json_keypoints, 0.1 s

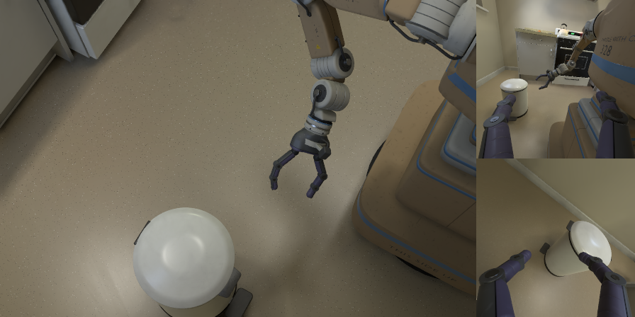R 361 -391 471, 80 7 -59, 38 -83 41, 77, tips 0 -48 146, 0 46 147. L 298 101 707, -11 -98 -14, -98 9 17, 126, tips 0 75 146, 0 -74 147. Camera 810 -257 1869, -30 -19 -93, -50 87 -2
{"right": {"points": [264.5, -399.6, 542.3, 342.2, -350.8, 450.9, 379.1, -431.5, 490.9], "thumb": [0.0, -48.1, 146.2], "index": [0.0, 45.7, 146.8]}, "left": {"points": [311.8, 219.0, 723.7, 226.4, 107.5, 719.6, 369.8, 94.4, 694.8], "thumb": [0.0, 74.6, 146.0], "index": [0.0, -74.1, 146.5]}}

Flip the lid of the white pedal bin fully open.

{"right": {"points": [312.7, -389.7, 528.8, 396.3, -364.2, 439.5, 423.6, -416.0, 477.5], "thumb": [0.0, -37.1, 146.2], "index": [0.0, 19.8, 142.8]}, "left": {"points": [312.0, 218.8, 723.0, 226.5, 107.3, 719.1, 369.9, 94.1, 694.4]}}
